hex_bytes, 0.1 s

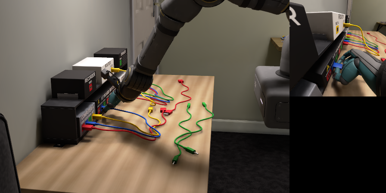R -130 378 1171, -68 72 14, 24 4 97, 3, tips 11 30 88, 15 53 92, 6 38 53. Base. Camera 1165, 0 28 96, 100 1 0

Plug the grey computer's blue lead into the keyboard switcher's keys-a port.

7F78077F1800800800FFF7F17CB8247F082A822800800800800800800
